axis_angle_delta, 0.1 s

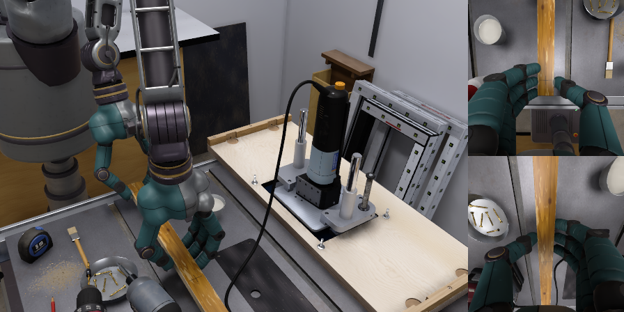R 115 -820 49, 3 2 -100, 100 -1 3, 35, tips 0 -33 232, 37 30 235, 0 30 234, -37 30 234. L 116 -552 58, 2 -38 -92, -100 1 -3, 35, tips 0 32 231, 37 -25 232, 0 -31 234, -37 -31 234. Camera -160 -1502 809, 43 71 -56, 86 -51 1

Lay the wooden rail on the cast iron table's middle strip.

right position: 0.1 0.3 -0.5; rotation: 0.41 -0.39 0.83 0.2; gripper: 2.1; thumb: 0.0 1.8 -0.6; index: 0.0 -1.2 -0.3; middle: 0.0 -1.1 -0.4; ring: 0.0 -0.8 -0.3
left position: 0.1 -0.3 -0.4; rotation: -0.55 -0.17 0.82 0.4; gripper: 2.0; thumb: 0.0 -1.0 -0.3; index: 0.0 0.1 0.0; middle: 0.0 1.0 -0.3; ring: 0.0 0.9 -0.3
